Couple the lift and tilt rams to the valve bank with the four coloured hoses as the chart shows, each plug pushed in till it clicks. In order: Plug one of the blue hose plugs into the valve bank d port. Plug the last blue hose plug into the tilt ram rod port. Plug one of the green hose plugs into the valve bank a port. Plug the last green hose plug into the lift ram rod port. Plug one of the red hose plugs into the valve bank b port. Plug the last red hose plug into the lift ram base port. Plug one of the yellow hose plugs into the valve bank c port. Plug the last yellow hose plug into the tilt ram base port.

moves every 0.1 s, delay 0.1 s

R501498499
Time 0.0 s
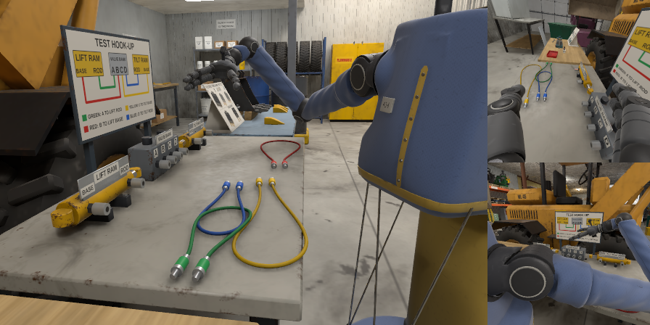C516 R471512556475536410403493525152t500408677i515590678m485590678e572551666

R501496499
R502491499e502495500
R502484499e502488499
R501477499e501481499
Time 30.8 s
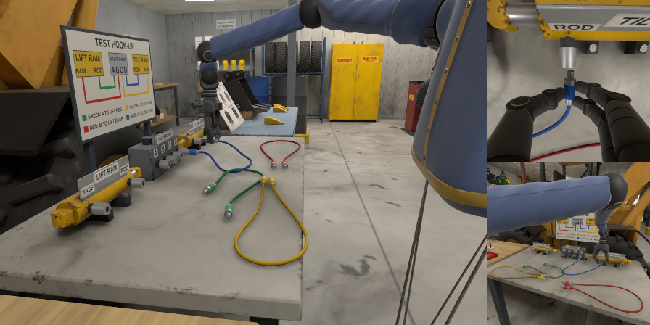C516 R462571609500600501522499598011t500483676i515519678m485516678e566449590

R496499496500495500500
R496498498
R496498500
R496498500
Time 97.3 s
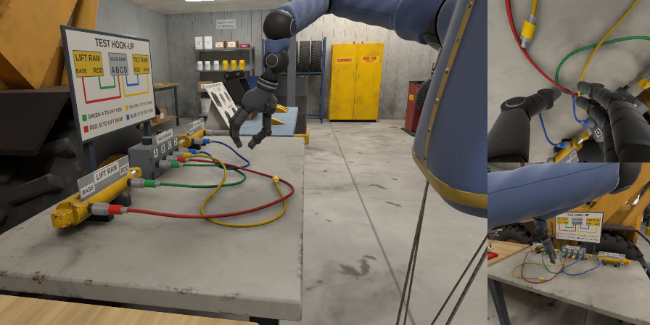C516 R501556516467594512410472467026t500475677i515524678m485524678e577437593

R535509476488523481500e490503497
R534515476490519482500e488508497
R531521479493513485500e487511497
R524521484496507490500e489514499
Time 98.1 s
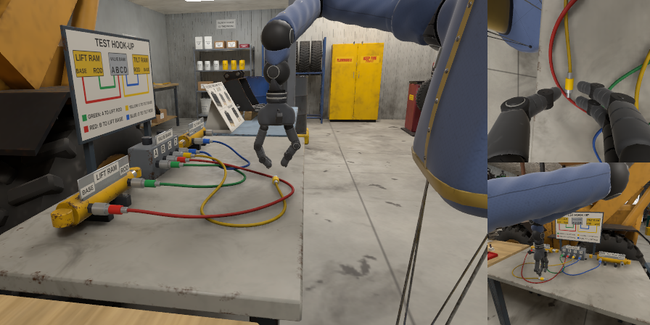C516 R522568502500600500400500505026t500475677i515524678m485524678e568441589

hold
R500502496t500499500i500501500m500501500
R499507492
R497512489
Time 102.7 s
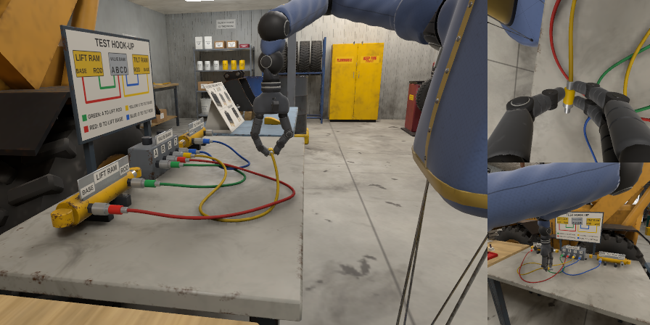C516 R518560515500600499400500494012t500483676i515516677m485518678e578438593

R486496552501485500500e531507513
R486498553501483500500e527508511
R487499553501482500500e524509510
R488499553501482501500e520507507
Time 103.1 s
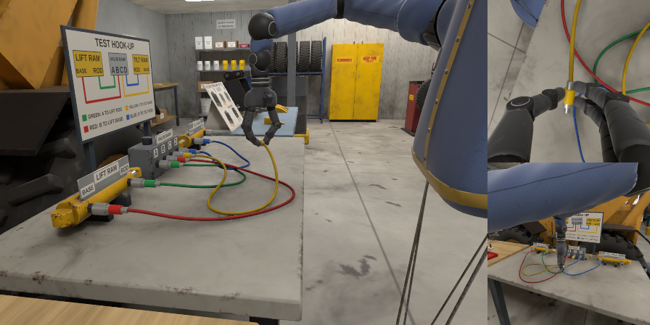C516 R512558538501600499404501471012t500483676i515516677m485518678e592440599

R487499553501481501500e516504505
R487499553501481501500
R487499552502481500500
R487499553502481500500e504503502
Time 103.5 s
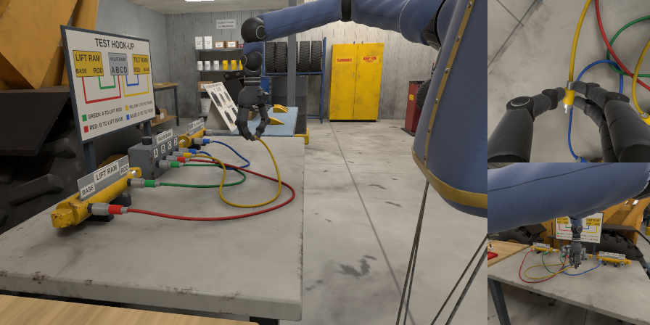C516 R505558562500600498417499445012t500483676i515516677m485518678e601443602

R487499554501481501500e503502501
R487499554501481501500
R487499553502482500500e495500499
R486499553502481500500e490497497
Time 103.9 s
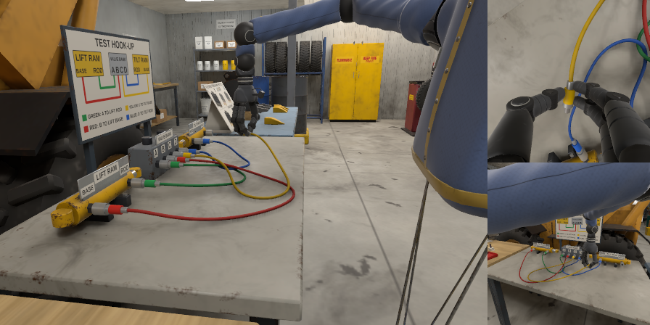C516 R499559586501600498436499423012t500483676i515516677m485518678e602444603

R486499553501481501500e488499497
R487498553501481501500e485499496
R487498553502481501500e480499495
R486498553502482501500e478506496
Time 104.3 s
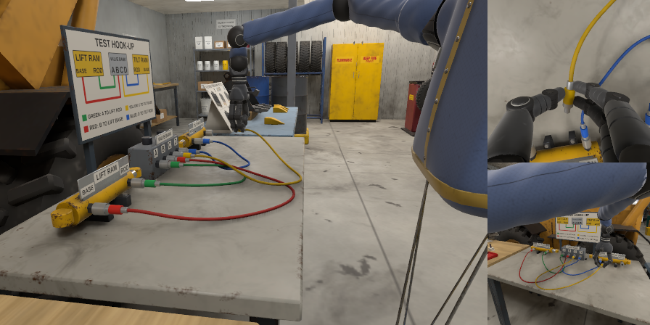C516 R492558613501600498464499407012t500483676i515516677m485518678e596442601

R487499553501484500500e475513496
R487501553501486500500e469512493
R485504552502489500500e462510489
R482510547502491500500e456514486
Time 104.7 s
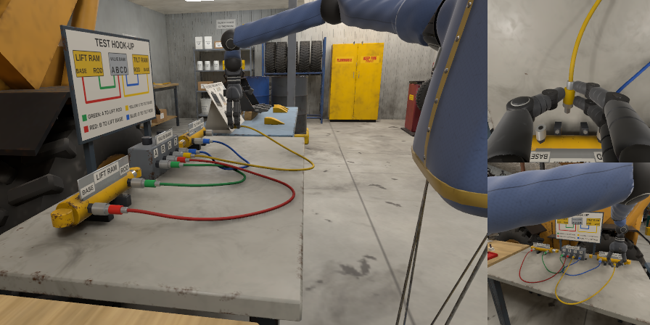C516 R486560637501600498484498401012t500483676i515516677m485518678e584446598

R480519540502494501500e451522485
R478524531502496501500e451530484
R477523520e454538484
R479517511
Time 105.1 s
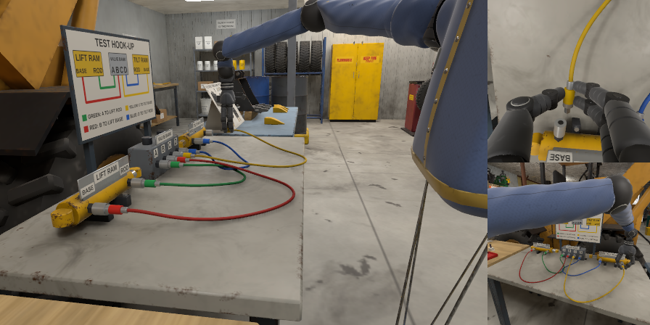C516 R476569652501600498491498400012t500483676i515516677m485518678e565456591

R483509505
R488501500
hold
R500499498
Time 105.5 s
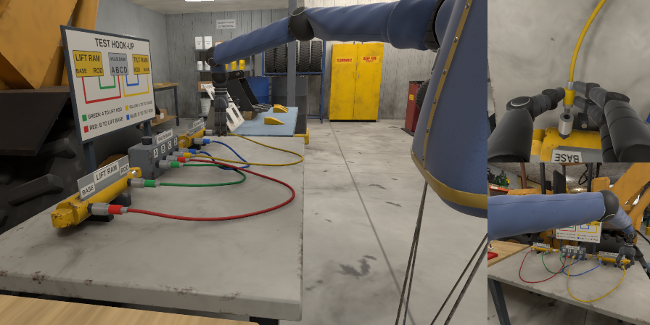C516 R471572654500600499491499400012t500483676i515516677m485518678e557461587

R501499498501500500500t500533482
hold
hold
R501498498
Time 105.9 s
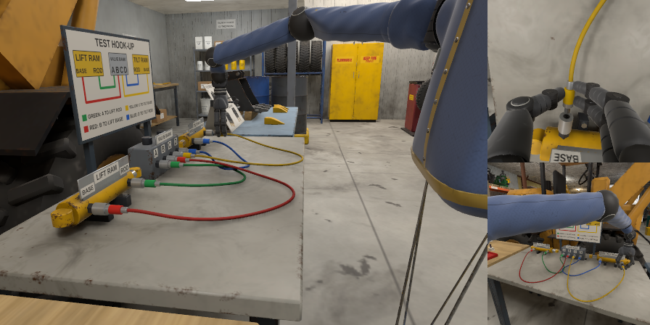C516 R470572654500600500491500400012t500483676i515516677m485518678e557461587

R500497498
R499495498500502500500
R498494498500503500500
R498496498
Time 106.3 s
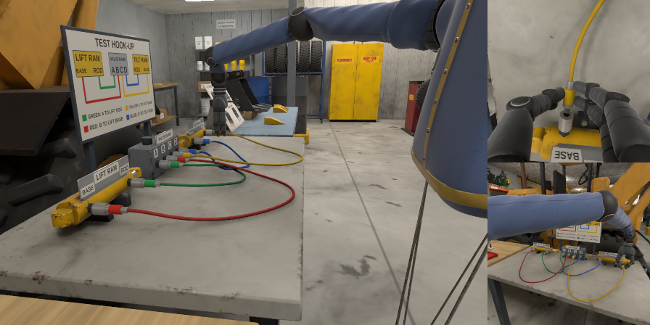C516 R469571654500600500489500401012t500483676i515516677m485518678e556461586

R498498498
R497498499
R497497499
R497498498
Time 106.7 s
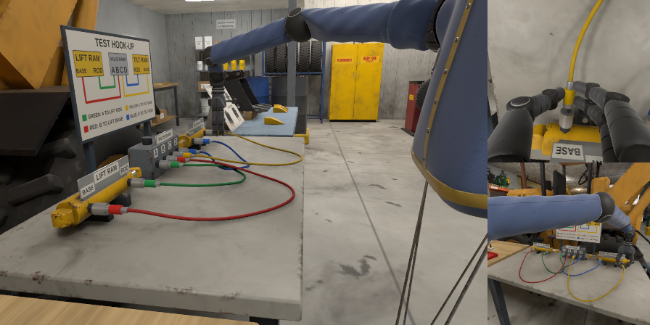C516 R468571654500600500489500401012t500483676i515516677m485518678e553462585

R497498499
hold
hold
hold
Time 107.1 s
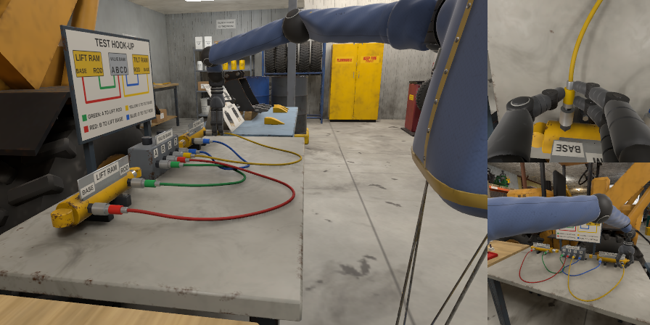C516 R467571654501600500489500401012t500483676i515516677m485518678e551463583

R501498498
hold
R498498498
R495498499
R493499499
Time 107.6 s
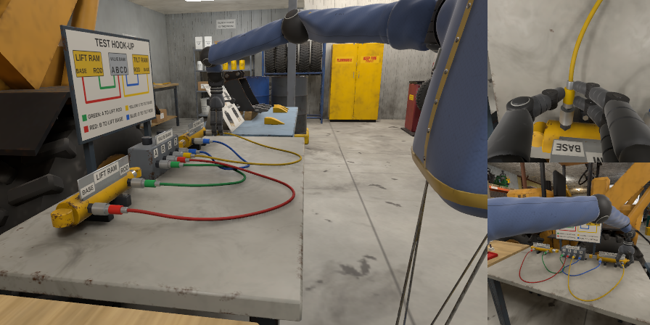C516 R466571654501600499488500401012t500483676i515516677m485518678e550463583

R492499499
R492498499t500534481m500471487
R494498499
R495498499
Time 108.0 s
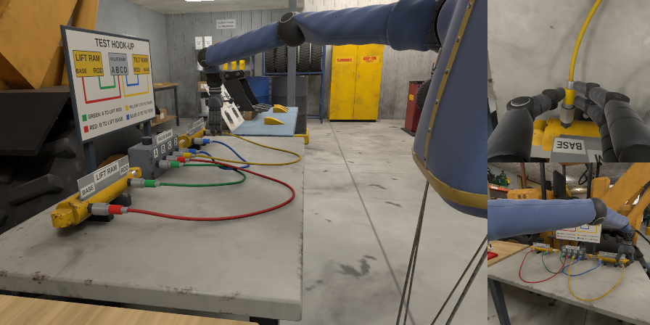C516 R465571654501600499488499401012t500484676i515517677m485519678e545466579

hold
hold
R499499498
R502498497
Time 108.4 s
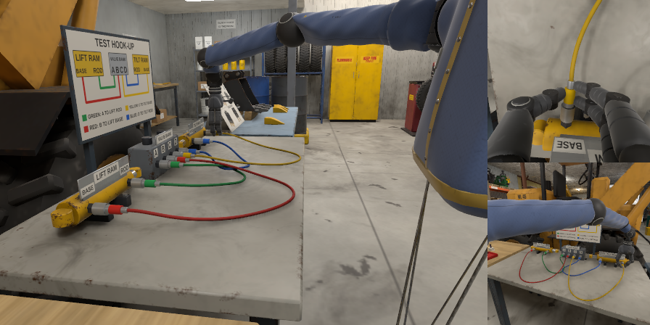C516 R465571654501600499489500401011t500484676i515517677m485519678e545467579

R504498497
R505498496
R504498496
hold
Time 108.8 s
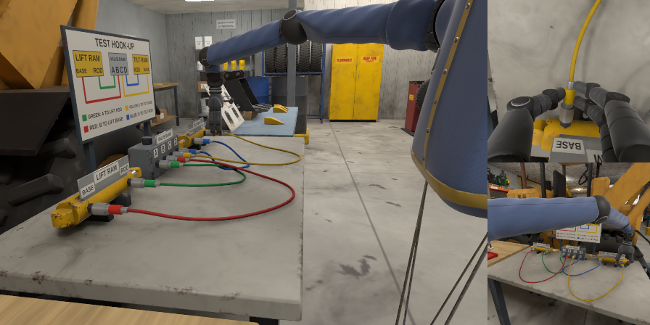C516 R465571654500600500489500401011t500484676i515517677m485518678e549464582

hold
Rt500518492i500486495m500485494
R504498498t500500499i500499500m500499500
R504497498t500499500i500501500m500501500
R504496498t500498500i500503500m500502500
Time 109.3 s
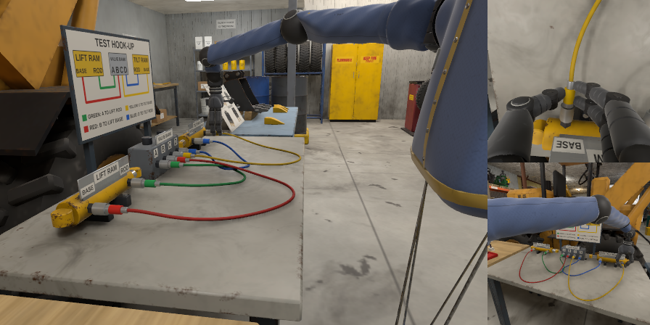C516 R465571654500600500489500401013t500483676i515517678m485519679e549464582

R505489498t500497500i500504500m500503500
R507481497t500491500i500508500m500507499
R510473493502500502500t500483500i500516500m500515499
R512467489505500504500m500513499
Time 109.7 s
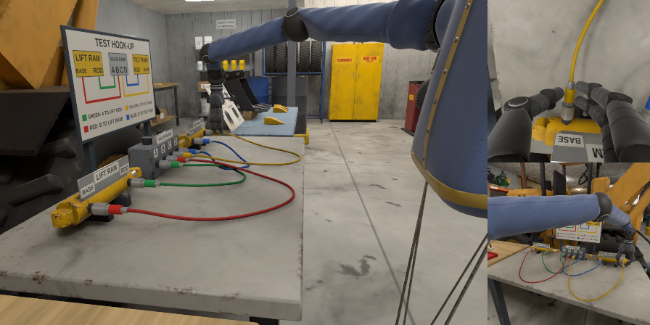C516 R466566654500600500489500401022t500478676i515522678m485523679e552461584

R515466488506500505500i500509500m500508500
R513473487508500507500
R511479486510500509500
R511480485510500510500
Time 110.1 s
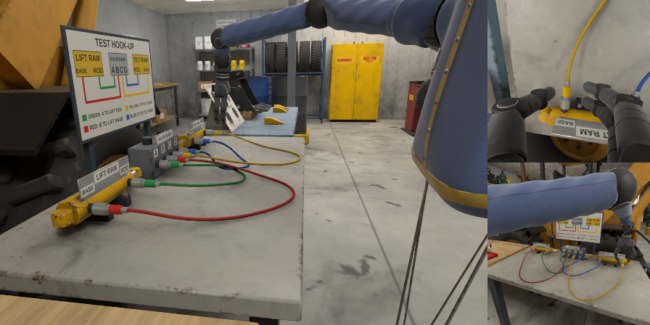C516 R472554650492599510488509401048t500464676i515535678m485535678e576448595

R511479485510500510500
R514479482513500512500t500499501e556501515
R517477478515500515500e563507515
R519475474516499516500e563515513
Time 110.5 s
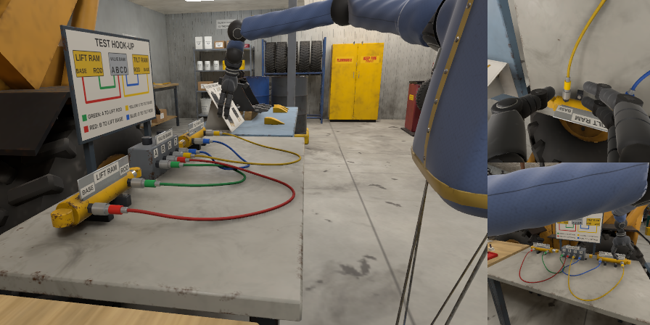C516 R476546644477593528485525404049t500464676i515535678m485535678e602446603

R521475471515499514500e556528511
R521474471513500512500e548536509
R517478478508500507500
R511485485
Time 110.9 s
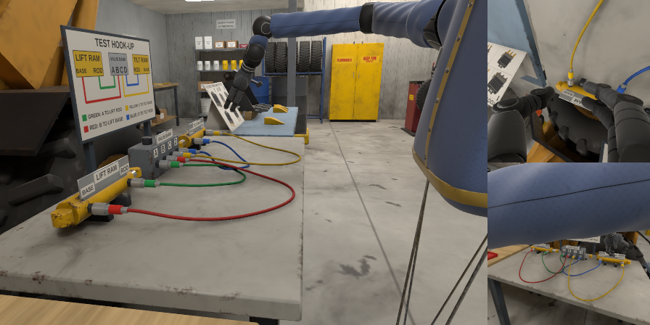C516 R485534633458577547478542412050t500463677i515535678m485535678e628456609

R505491491
R502497497500500500500
R501499499
hold
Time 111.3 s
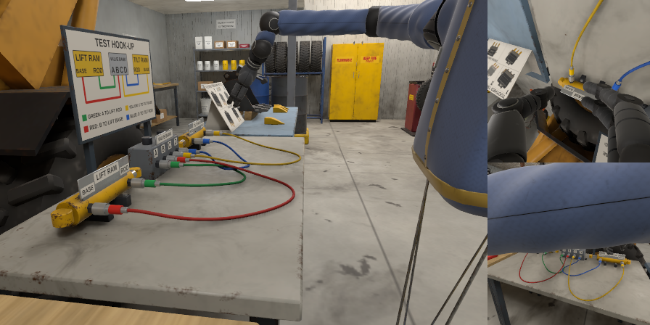C516 R488530629456575549477544413050t500463677i515535678m485535678e632458609

hold
hold
hold
hold
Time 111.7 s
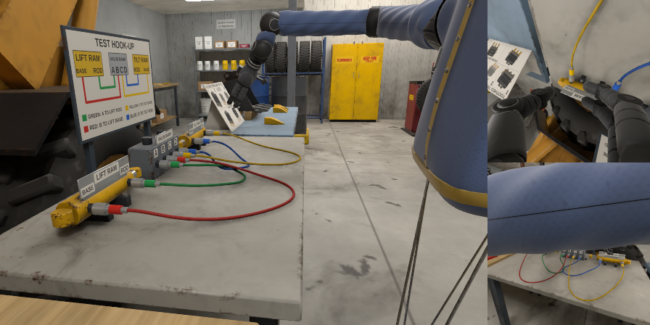C516 R488531630456575549477543413050t500463677i515535678m485535678e632458609

hold
hold
hold
hold
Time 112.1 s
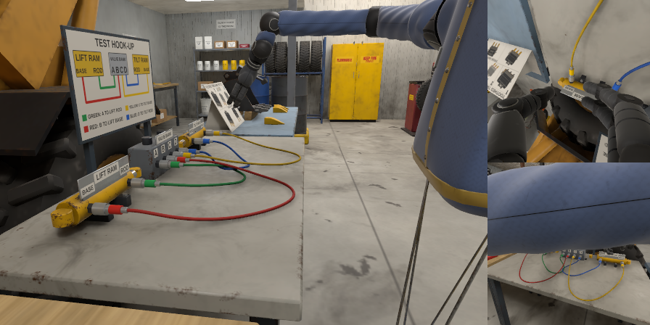C516 R488531630456575549477543413050t500463677i515535678m485535678e632458609

done
